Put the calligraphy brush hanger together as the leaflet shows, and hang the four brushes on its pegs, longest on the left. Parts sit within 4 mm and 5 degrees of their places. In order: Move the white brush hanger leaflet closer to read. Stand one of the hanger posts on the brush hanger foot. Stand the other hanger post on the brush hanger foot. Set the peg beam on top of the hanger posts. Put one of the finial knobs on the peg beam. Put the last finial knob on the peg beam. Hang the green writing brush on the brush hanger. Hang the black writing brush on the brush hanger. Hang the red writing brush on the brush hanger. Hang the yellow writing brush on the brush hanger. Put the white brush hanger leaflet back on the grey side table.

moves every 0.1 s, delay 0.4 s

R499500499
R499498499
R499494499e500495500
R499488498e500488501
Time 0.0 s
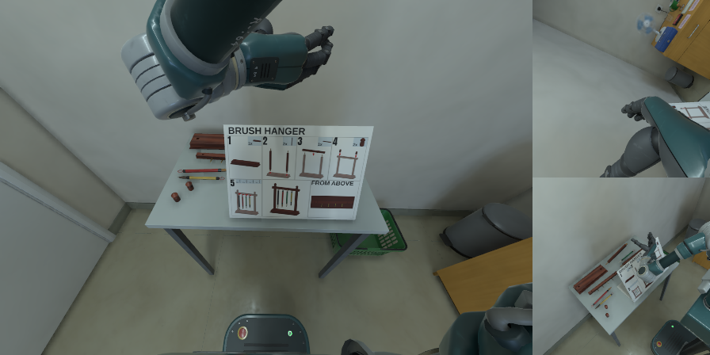C549 R509517344527482595595521477096t515488623i521606624m504606625r487607622l472604602e527481267

R499482498e500482501
R499478499e500479500
R500474499e501478499
R500473499e502478499
R499476498e501479500
R499480498e499480501
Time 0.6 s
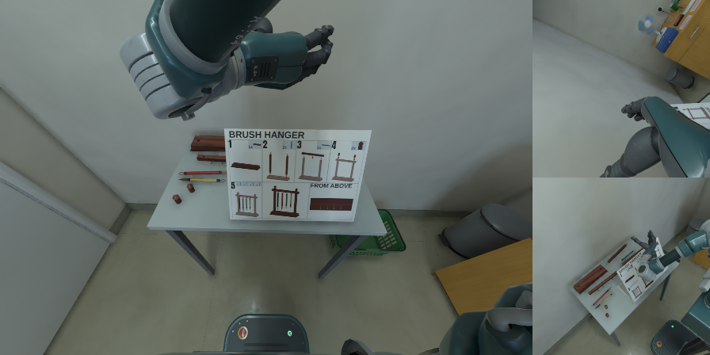C549 R509517344527482595595521477096t515488623i521606624m504606625r487607622l472604602e527479267

R499480499e499480501
R499479499e499480501
R499479499e499480501
R499479498e500479501
R499478498e500479501
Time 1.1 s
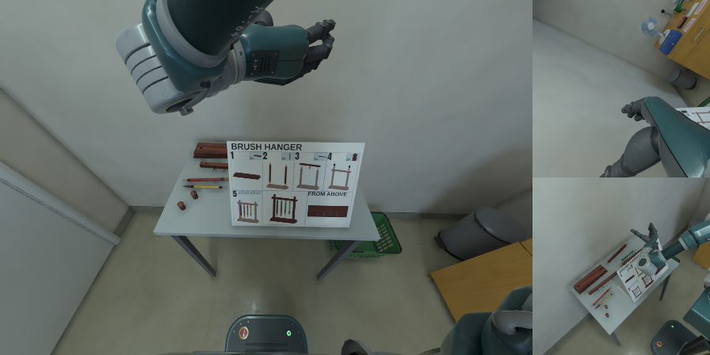C549 R509515344527482595595521477096t515488623i521606624m504606625r487607622l472604602e528479267

R499479499e500479501
R499479499e499479501
R499478499e500479501
R499478498e500479501
R499478498e500479501
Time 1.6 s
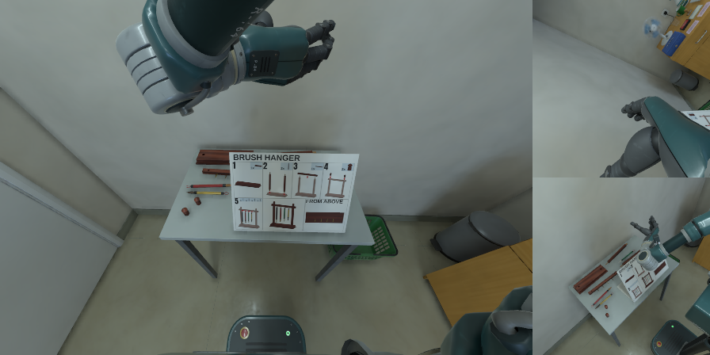C549 R509515344527482595595521477096t515488623i521606624m504606625r487607622l472604602e528479267

R499479499e499479501
R499479499e499479501
R499479499e499479501
R499482498e499480502
R499487498e498483503
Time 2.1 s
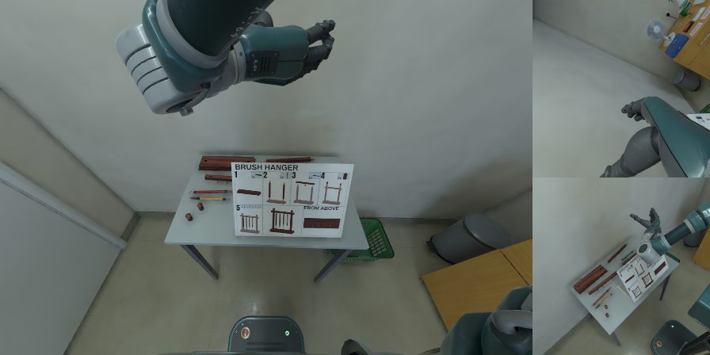C549 R509515344527482595595521477096t515488623i521606624m504606625r487607622l472604602e528479267

R499493498e498490503
R499497499
hold
hold
hold
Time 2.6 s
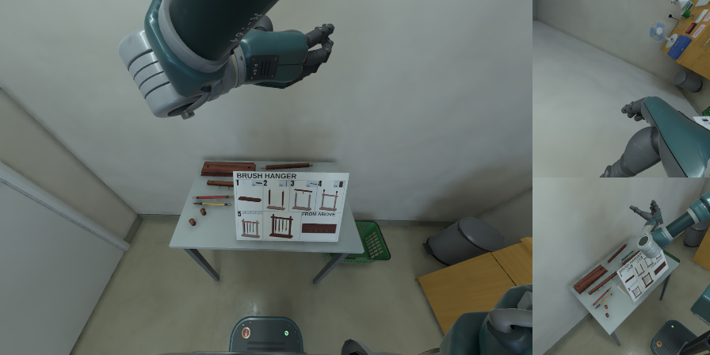C548 R509517344527482595595521477096t515488623i521606624m504606625r487607622l472604602e527480267

hold
Re503501504
Re508504510
hold
hold
hold
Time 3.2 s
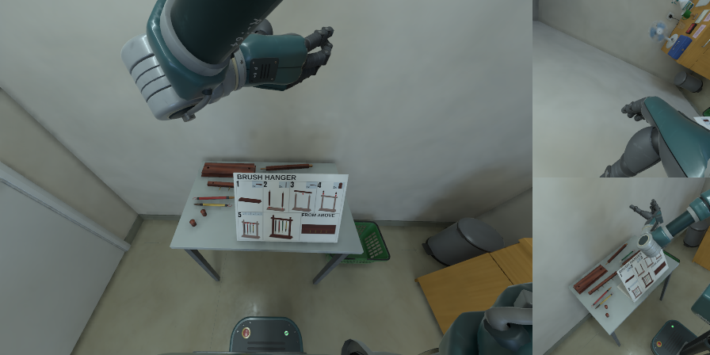C549 R509517344527482595595521477096t515488623i521606624m504606625r487607622l472604602e528481268

hold
hold
hold
hold
B495505500
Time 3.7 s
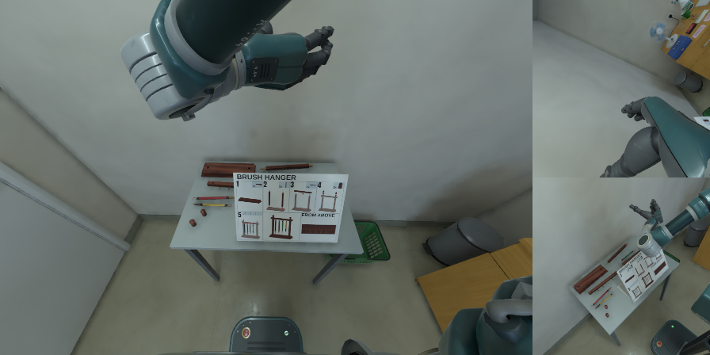C549 R509517344527482595595521477096t515488623i521606624m504606625r487607622l472604602e529482270

B485515500
B474526500
B466534500
B460540500
B456544500
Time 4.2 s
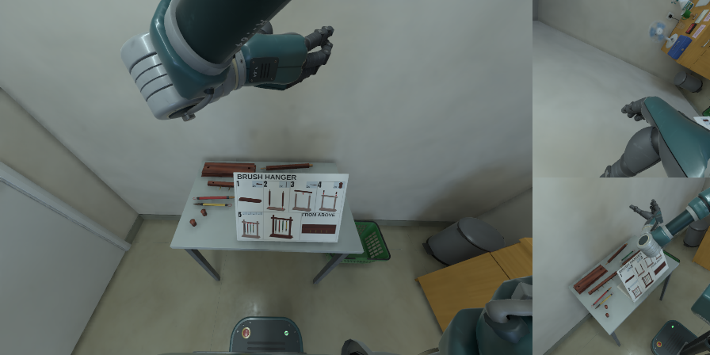C549 R508517344527483595595521476096t515488623i521606624m504606625r487607622l472604602e528481268

B456544499
B460540499
B466534500
B474526500
B484516500
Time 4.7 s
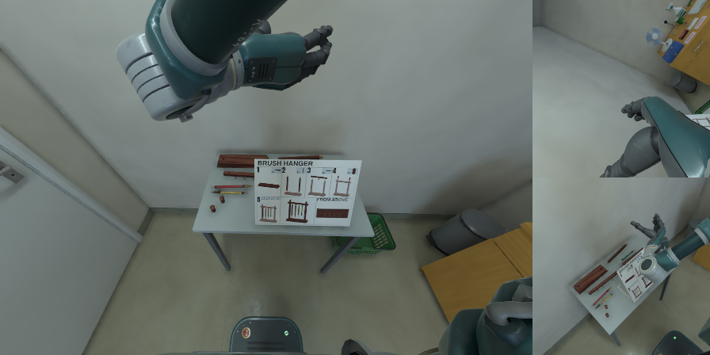C548 R508517344527482595595521477096t515488623i521606624m504606625r487607622l472604602e530482270

hold
hold
hold
hold
hold
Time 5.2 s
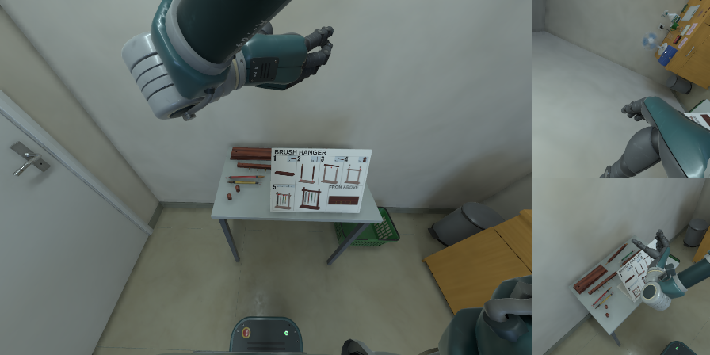C548 R509517344527482595595521477096t515488623i521606624m504606625r487607622l472604602e531482271

hold
hold
hold
hold
hold
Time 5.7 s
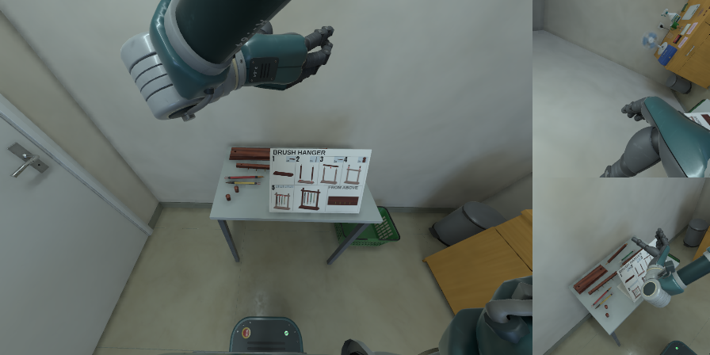C549 R509517344527482595595521477096t515488623i521606624m504606625r487607622l472604602e529481270

hold
R497502499499499501500t500506501i500494501m500494500r500494500l500496502e503502505
R496504500498499502500t500511501i500489501m500488500r500488500l500491504e507504510
R495508503496498503500t500511501i500488501m500488500r500488500e511508517
R492512505494496505500t500512500i500488500m500488500r500488500e513510520
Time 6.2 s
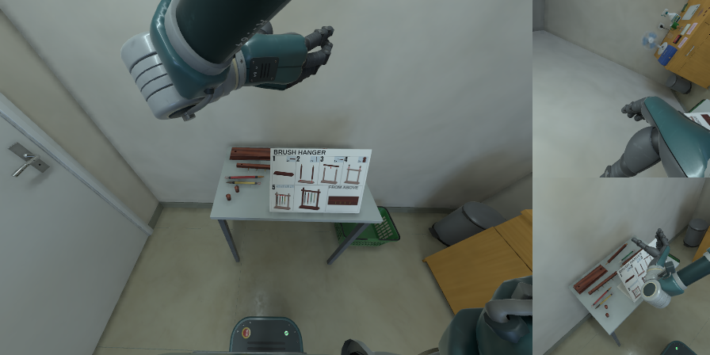C549 R509517344527482595595521477096t515488623i521606624m504606625r487607622l472604602e529482270

R489516508492495508500t500512500i500489500m500488500r500488500l501495503e513510519
R487519510491494511500t500512500i500489500m500488500r500488500l501491503
R487520512490493514500t500513500i500489500m500488500r500488500l501486503
R487519514490493515500t500511500i500488500m500488500r500488500l500484501
R489517515490494516500t500502500i500499500m500499500r500495500l500492500
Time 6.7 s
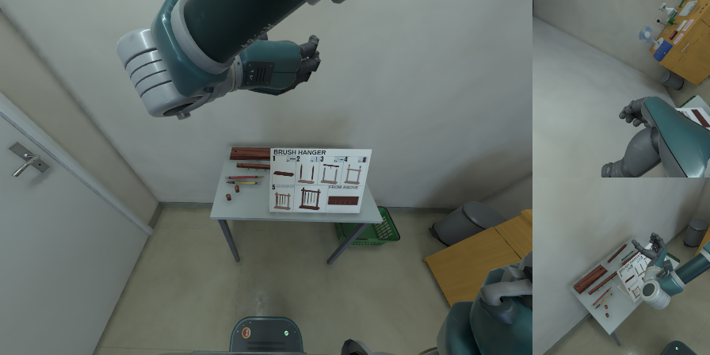C549 R505523347523493597594527480069t515504624i521588626m504589625r488589622l472595607e535485277

R491515517491494516500t501516498i500492499m500496499r500495500l500494500
R493513518491495517500t500501500i500497500m500497500r500498500l500499500
R494512518492495518500t500503500l500498500e521516517
R496511519493496518500t500510498i500493499m500496500e522518518
R498510520493497518500t500499500i500501500m500499500
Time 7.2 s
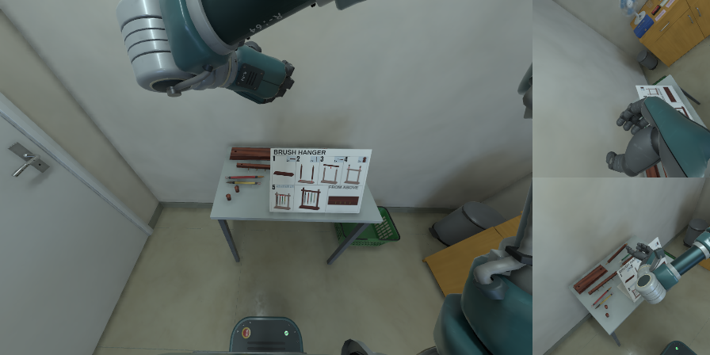C549 R499533355511515598586549483044t515518624i521577626m504578625r488575622l473578609e542491285

R500509522494497518500i500501500
R502509523495498519500
R504509524495499519500i500501500
R507509525496499519500
R509510526497499519500
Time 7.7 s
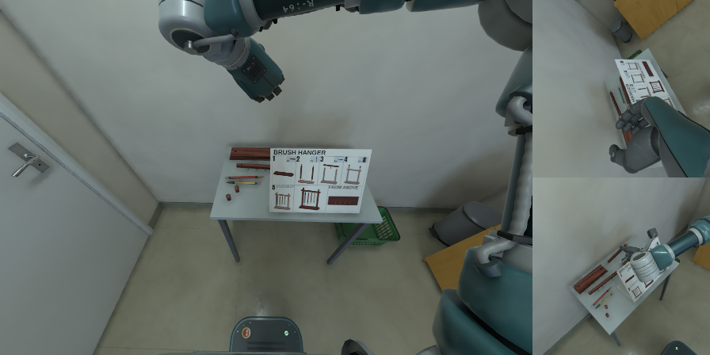C549 R497540366497530595567572480033t515524624i521572625m504572625r488573622l473576609e552499293

R511511526497500519500
R514512527497501519500
R516513528497502519500
R518515528498502519500
R520518528499502519500
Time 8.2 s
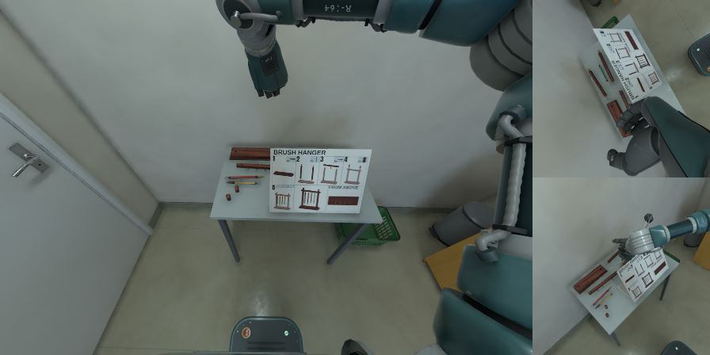C549 R501545380485534593538589474037t515521624i521572625m504573625r488573622l473576609e564510298

R522520527500503520500
R524522527500504519500
R524524526501504519500
R524526526501504519500
R524527524502505519500
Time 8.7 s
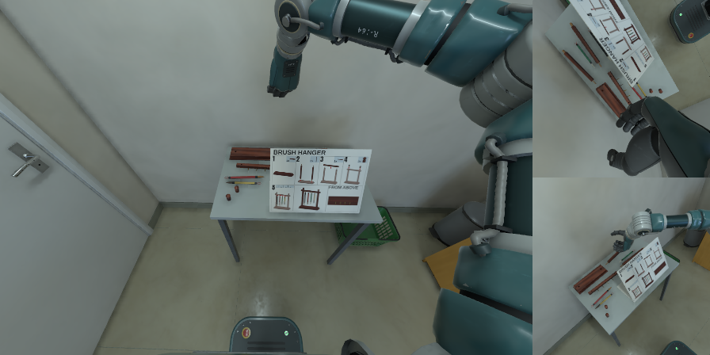C549 R510554396477531592503595469037t515521624i521572625m504573625r488573622l473576609e575524302

R524529522503506518500
R522529520504506518500
R520529519504506518500
R517528516504506518500
R514528514505507517500
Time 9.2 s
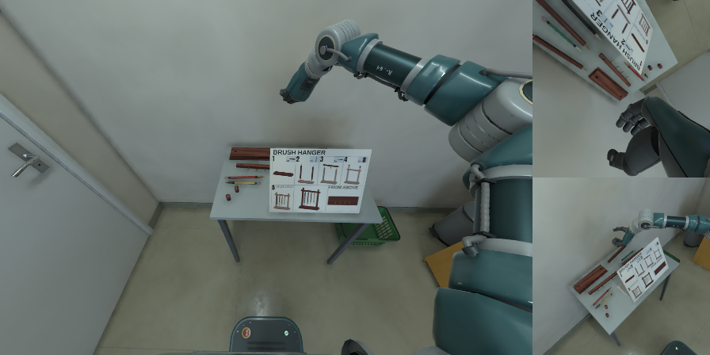C549 R523567410477521595468590472037t515521624i521573625m504573625r488573622l473576609e584540302

R511525513506507517500e505529499
R507523511506507517500
R504520509506508517500
R502518508506509517500
R500514506507509517500
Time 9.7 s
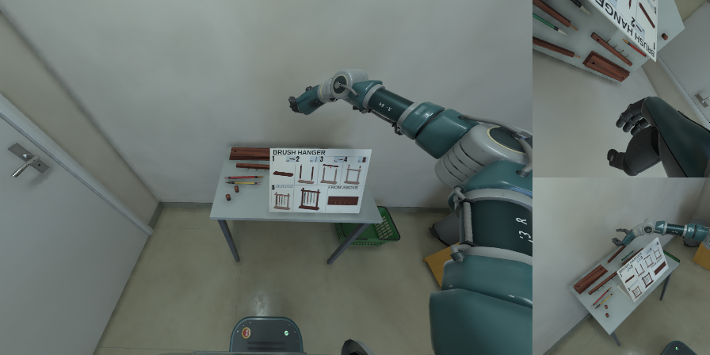C549 R533581420484507598437576485037t515521624i521573625m504573625r488573622l473576609e588556301

R497512505507509516500
R496509504506509516500
R495507503505509516500
R495505502505510516500e492496506
R495503501504511516500e491491507
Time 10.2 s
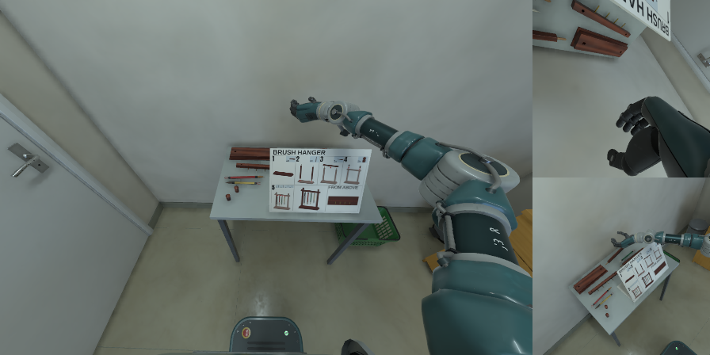C549 R535590425500493600415553504037t515521624i521573625m504573625r488573622l473576609e587568301

R495501501504512516500e489496507
R497503500503512515500e489502506
R498503499502512515500
R500503499501512515500
R500502499500513515500
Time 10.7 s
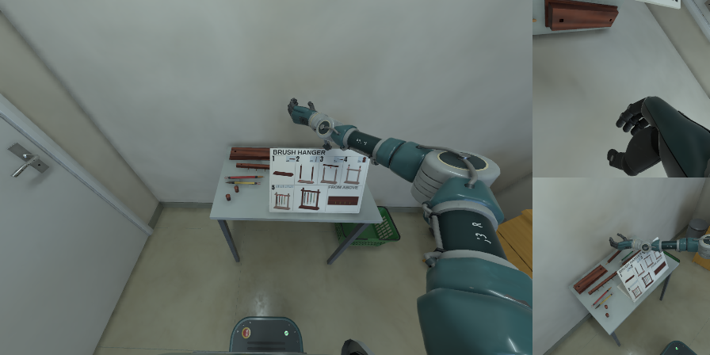C549 R535593428522489597406525524037t515521624i521573625m504573625r488573622l473576609e583567304

R501502498500513515500
R501502497499513514500
R502504496498513514500
R503504496497513514500e489502506
R504505495496513514500
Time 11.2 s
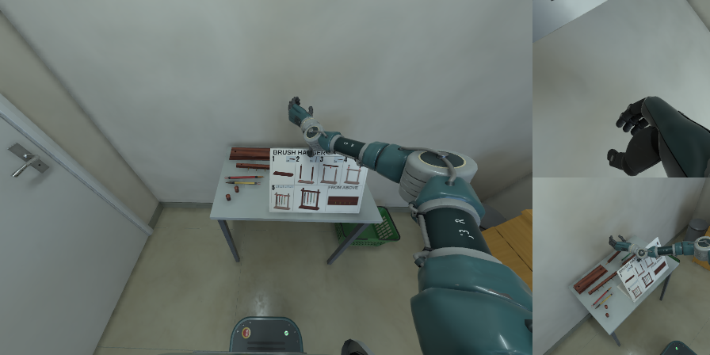C549 R536595428545497589411499545037t515521624i521573625m504573625r488573622l473576609e579570306

R504504494495513514500
R504506493494513514500
R504506492494513514500
R504506491493513513500
R504507490492512513500
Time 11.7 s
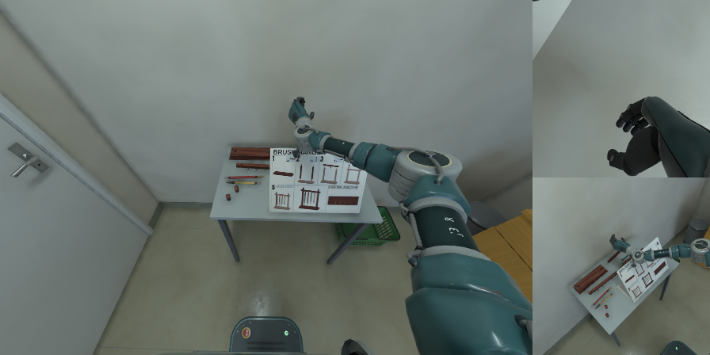C549 R539599426563518576426482565037t515521624i521573625m504573625r488573622l473576609e575571308

R504507490492512513500
R504507489491512513500
R504507488490511513500
R504507488490511513500e497497501
R504506487490510513500e498495502
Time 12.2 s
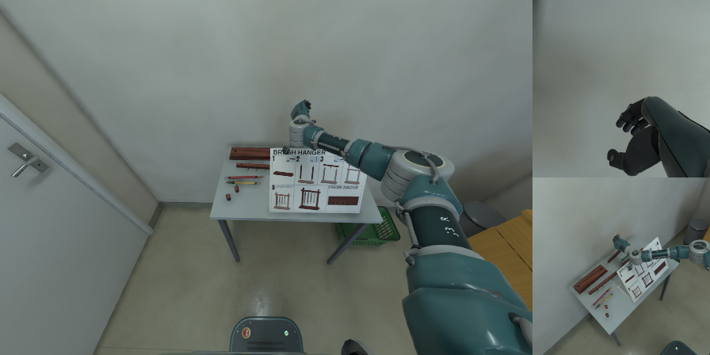C549 R543604421570543556449476582037t515521624i521573625m504573625r488573622l473576609e573572309

R503505486489510514500
R503504485488509514500
R504504485488509513500
R504503485488508513500
R504501484488507514500
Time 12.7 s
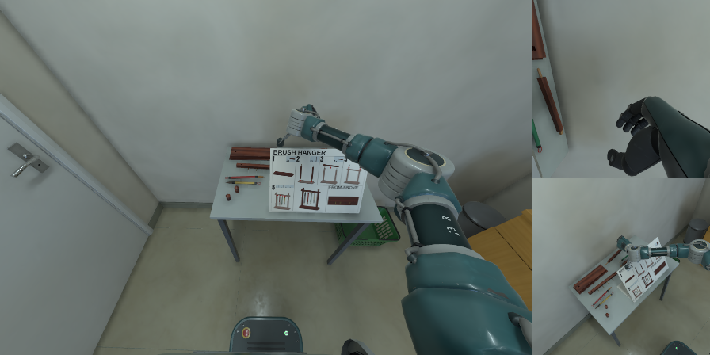C549 R545609414565569532470484594037t515521624i521573625m504573625r488573622l473576609e572570309

R504500483488507514500
R505498483487507514500
R505497484488506513500
R504497490492503508500
R501499495497501503500
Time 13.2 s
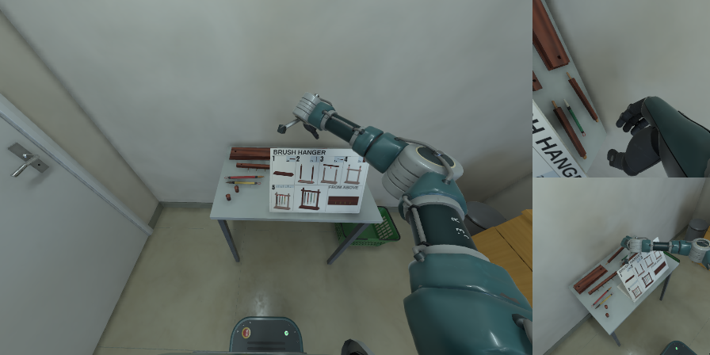C549 R547611406548587507486500599037t515521624i521573625m504573625r488573622l473576609e575569308

hold
hold
hold
hold
R499499498
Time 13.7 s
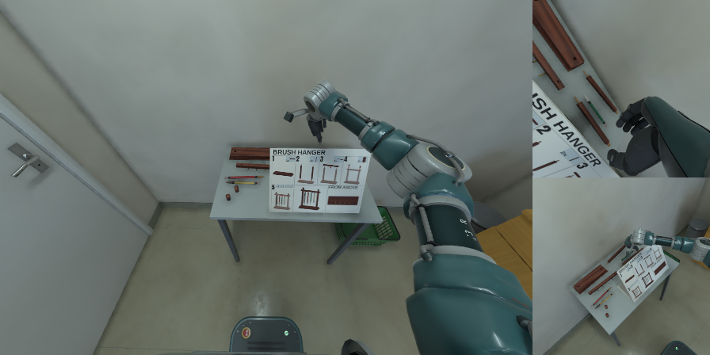C549 R548611401537593494490510599037t515521624i521573625m504573625r488573622l473576609e576568308

R498499498
R498499498
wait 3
R504497492495503506500
R508495485490505512500
R512493483490505514500
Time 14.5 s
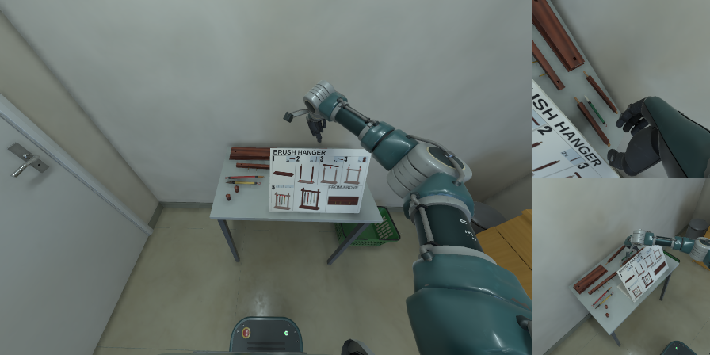C549 R548611401537593494490510599037t515521624i521573625m504573625r488573622l473576609e576568308

R512494485491504512500
R511497488493503510500
R509500491494503507500
R506506494497502504500
R502509497
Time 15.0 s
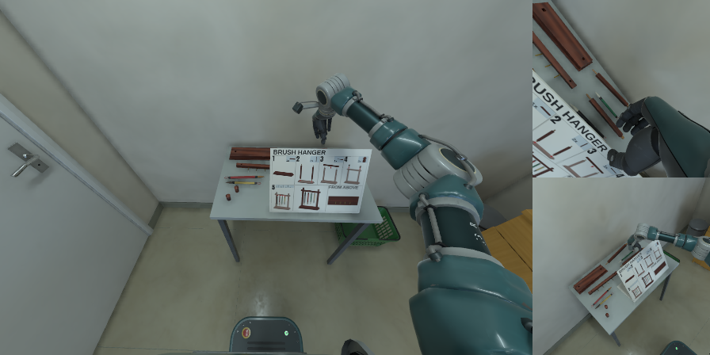C549 R552609395519596479494522597037t515521624i521573625m504573625r488573622l473576609e580568306

R499507498
R499502498500500500500
hold
hold
R495504499
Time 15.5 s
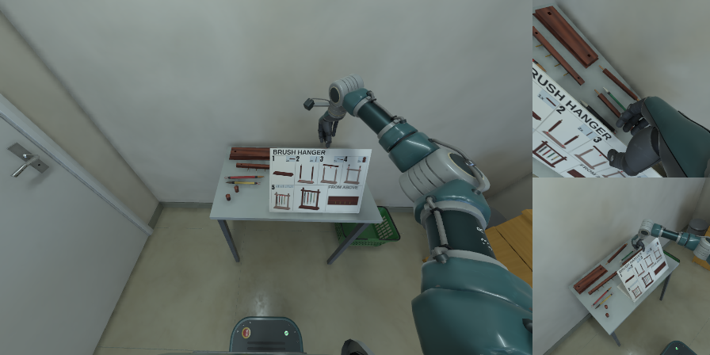C549 R555612392512596474494527596037t515521624i521573625m504573625r488573622l473576609e582569304

R492509500500499501500
R491514500e495504502
R494515499
R497517498
R498517498
R499514499
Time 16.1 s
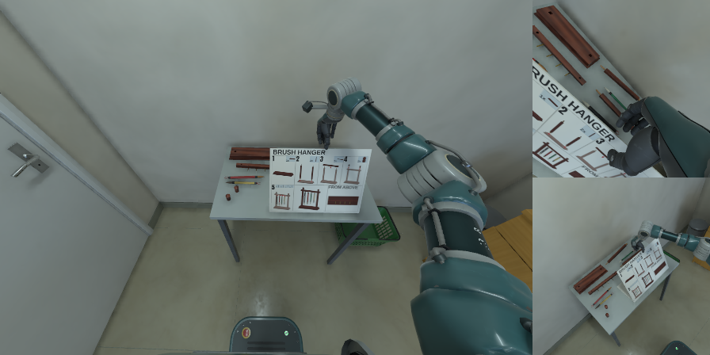C549 R553615393511596474493527596037t515521624i521573625m504573625r488573622l473576609e581571305

R499510499
R499506498
hold
hold
Rt500502500i500498500m500497500r500497500l500497500
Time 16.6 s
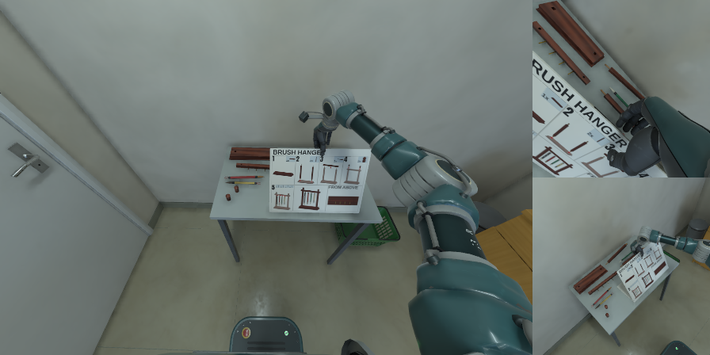C549 R552623393511596474493527596037t515521624i521573625m504573625r488573622l473576609e580574304

Rt500504500i500495500m500495500r500495500l500495500
Rt500504500r500495500
Rt500504500i500495500m500495500r500495500l500495500
Rt500503500i500495500m500495500r500495500l500495500
Rt500503500i500495500m500495500r500495500l500495500
Rt500503500i500495500m500495500r500495500l500495500
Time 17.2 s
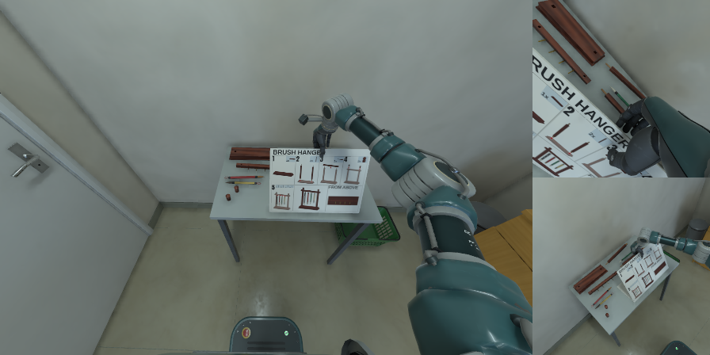C549 R552624393511596474493527596031t515523624i521569625m504569625r488570622l473572609e580575304

Rt500504500i500495500m500495500r500495500l500495500
Ri500495500m500495500r500495500l500495500
Rt500504500i500495500m500495500r500495500l500495500
Rt500504500i500495500m500495500r500494500l500495500
Rt499504500i500495500m500495500r500494500l500495500
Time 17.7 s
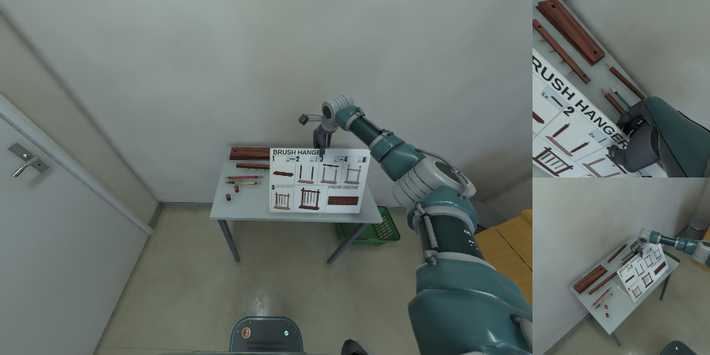C549 R552624393511596474493527596019t515528624i521562625m504562625r488563622l472565609e580574304

Rt499504500i500494500m500495500r500494500l500495500
Rt500504500i500495500m500495500l500495500
Rt500505500
Rt500505500
Rt500505499i500495499m500498499r500496499l500496500
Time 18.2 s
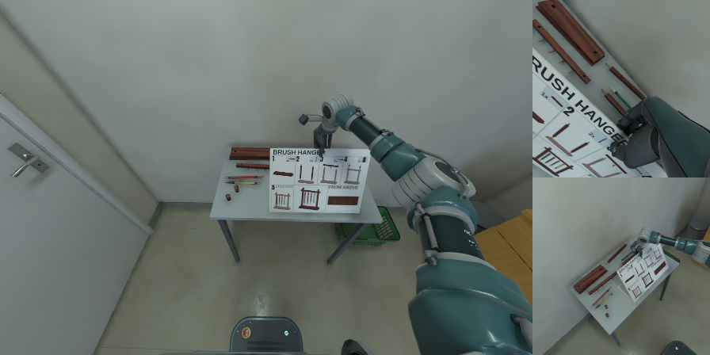C549 R552624393511596474493527596006t515533624i521555626m504554625r488554622l472557609e580574304

Rt502515494i499490496m500495497r500495499l500496500
Rt503524489i498484493m501492496r501496498
Rt504528487i498485493m501493496r501496498
R499499499t504529487m500495498
Ri500487494m500496498r500499499l501499499
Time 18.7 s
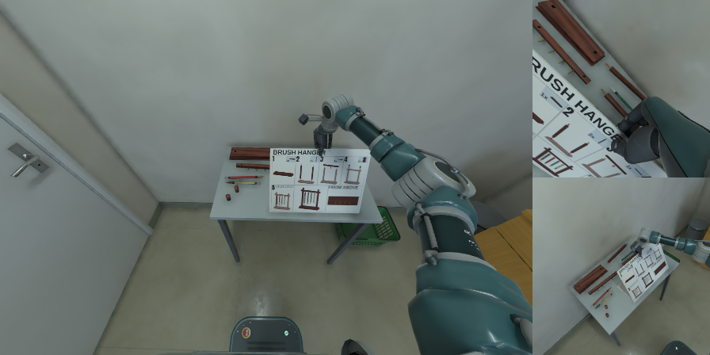C549 R552624393511596474493527596000t515536625i521552626m504551626r487551622l472552609e580574304

Ri497488494
Rl500499500
hold
Rt503527488i500486494m500494497l502498499
hold
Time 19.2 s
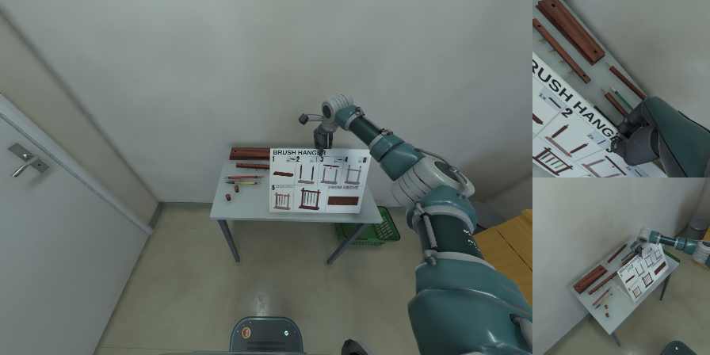C549 R552624393511596473494528596000t516535625i526548625m504548624r488548621l473549609e580574305

R499498499
Rt502526488i502484493m501494496
Rl501500500
hold
R498498498i496486493l499501500
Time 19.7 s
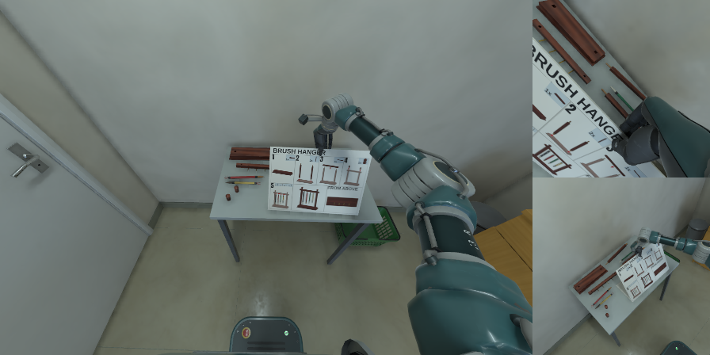C549 R552624393511596473493527596000t515538624i517551625m503550625r487550621l473549609e580574304

hold
R499497496
R499495492
R498490484t498526488i495485493
R497485474
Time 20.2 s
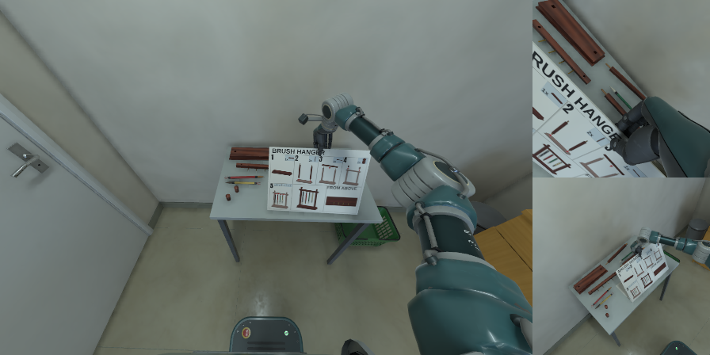C549 R552624393511596474493527596000t518538624i525550625m504550625r487549621l473549608e580574304

R497481468
R497480466
R499481469500496500500e521493485
R504483474499491500500i501483492
R514486480499487500500
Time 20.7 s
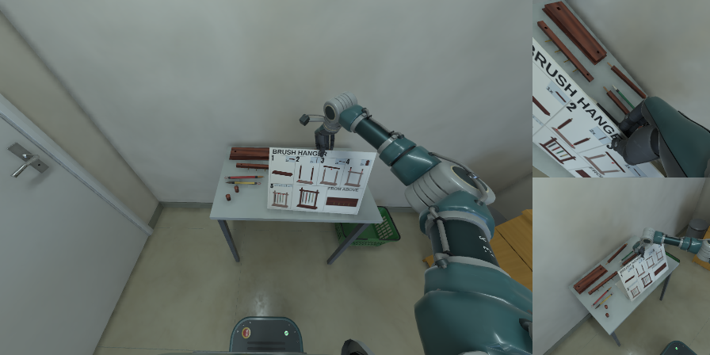C549 R551619383511596474493527596000t515539623i519551625m504550625r487549621l473550608e589574299

R524489485499484500500
R532492489499481500500
R536493493499480500500t500525489i499484493m500494497r501497499
R537494494499481500500
R536495494499481500500
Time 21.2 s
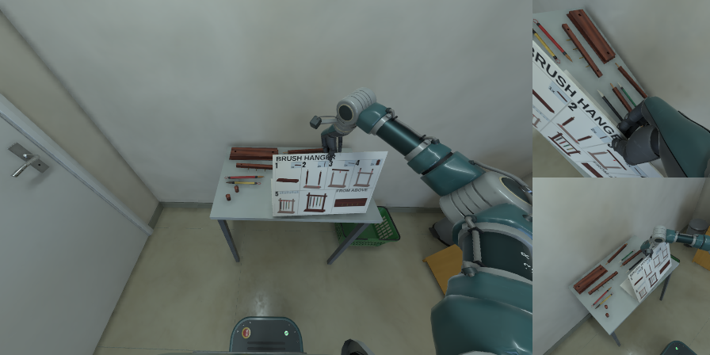C549 R557612371516596477477527594000t516538624i520551625m504550625r487549621l473550608e600571290

R536495493499481500500
R536495492500480500500
R536494492500480500500
R536494491499481500500
R535492490499481500500
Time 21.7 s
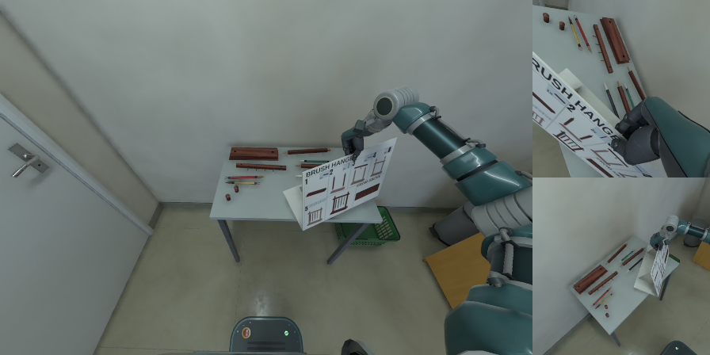C549 R577610369523596483446527579000t516538624i522550625m503550624r488548621l473550608e606570282

R535492490500481500500e504493495
R535492489500481500500
R535492488500480499500t498526488i497485493m501495498r500497498
R533494489500481499500
R530498491499482500500
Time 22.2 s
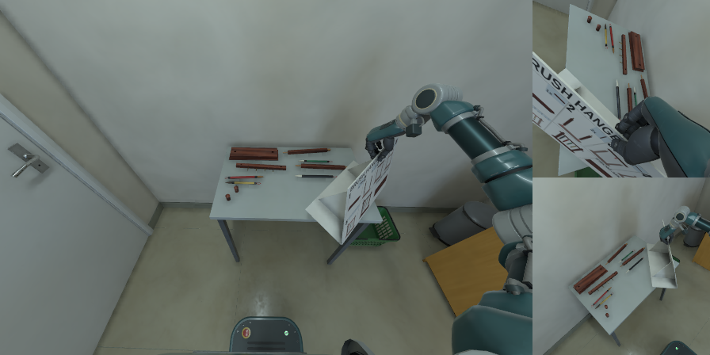C549 R597607365528596492422527556000t516538624i522550625m503550624r488548621l473550608e610568277

R524505493499484500500
R516512495500487499500
R508515496500491499500
R502514497
R499509498
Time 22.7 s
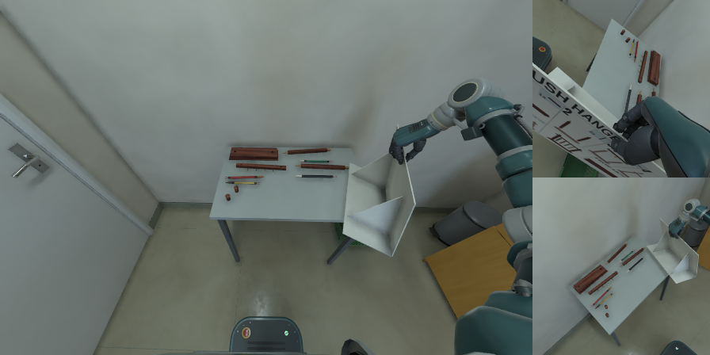C549 R614607361529596502408527527000t516537624i526549625m504550625r487549621l472550608e610566278

R498503498500499499500
Rt499527488i493486493m501495498r501495497
R498498498500500500500
hold
R499500499501502500500t500527488i493485493m500496498
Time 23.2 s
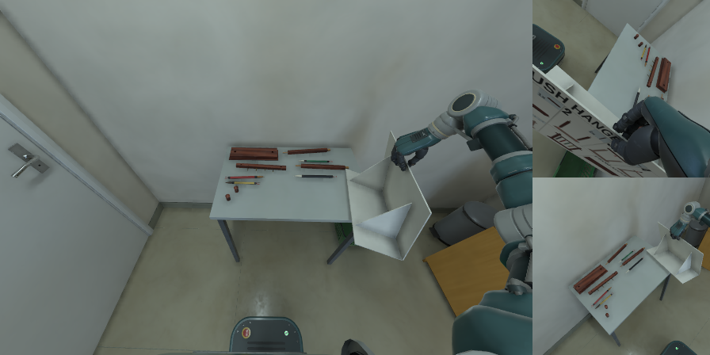C549 R616613361529595505406528519000t515537624i526549625m504550625r487550621l472550608e609568278

R498502500502504499500
R497504501502507499500
R494506502502508499500
R491508503502507499500
R488508503502505499500
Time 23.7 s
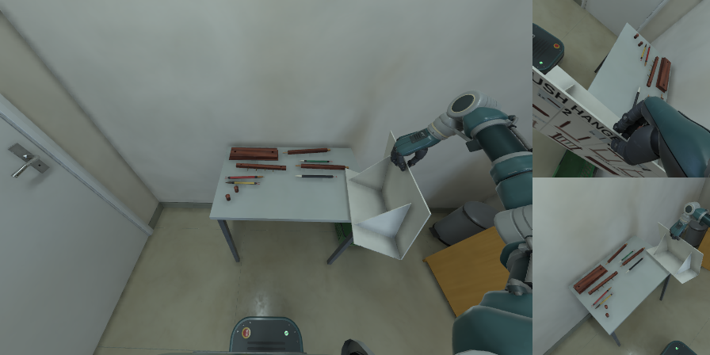C549 R616614361530595505407528522000t515537624i524549625m504550625r487549620l472550608e610568277

R487507504502503499500
R486506504501502500500
R485506503501501500500
R485507503
R486508503e497501505
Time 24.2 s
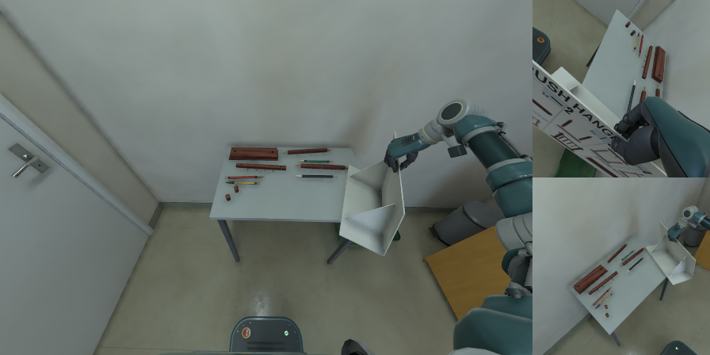C549 R612618364531595505410528533000t515537624i524549625m504550625r487549620l472550608e610571275

R486508503
R486509503
R486509502
R490508501t502527488i496483492r502494497l501500500
R495505499
